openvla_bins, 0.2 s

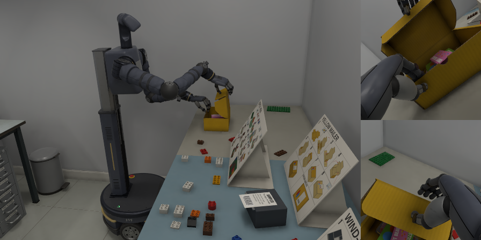R 271 -175 1830, 24 75 62, 96 -10 -25, 42, tips 16 24 123, 21 79 125, 4 82 125, -13 84 122, -27 85 109. L 177 -62 1987, 54 83 12, -76 42 49, 0, tips 17 -42 123, 22 -57 125, 6 -53 126, -13 -53 121, -27 -69 109. Base. Camera 726, -5 -93 -36

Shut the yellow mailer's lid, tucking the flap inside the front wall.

123 136 133 131 124 138 98 127 109 131 128 134 129 128 130 128 128 126 128 128 126 128 128 128 128 128 128 128 1 128 128 128 128 128 128 128 128 128 128 128 128 128 128 128 128 128 128
